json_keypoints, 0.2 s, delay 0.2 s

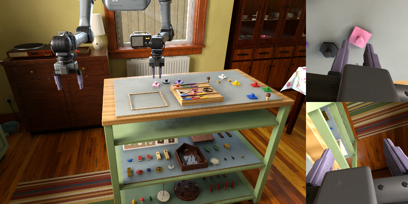R 596 -277 145, 0 0 -100, 0 -100 0, 94. L 307 177 79, 0 1 -100, -10 -100 0, 30. Base. Camera 1576 74 542, -89 5 -45, 6 100 -1
{"right": {"points": [596.0, -276.8, 265.4, 595.9, -219.8, 145.4, 595.9, -333.8, 145.4]}, "left": {"points": [307.1, 176.8, 199.2, 304.5, 152.7, 79.0, 309.4, 202.1, 79.3]}, "base": [0.0, 0.0, 0.000]}

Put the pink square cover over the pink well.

{"right": {"points": [596.5, -276.8, 265.7, 596.5, -219.8, 145.7, 596.5, -333.8, 145.7]}, "left": {"points": [302.3, 171.7, 188.6, 299.5, 147.1, 68.6, 305.2, 196.4, 68.7]}, "base": [0.1, 0.0, 0.000]}
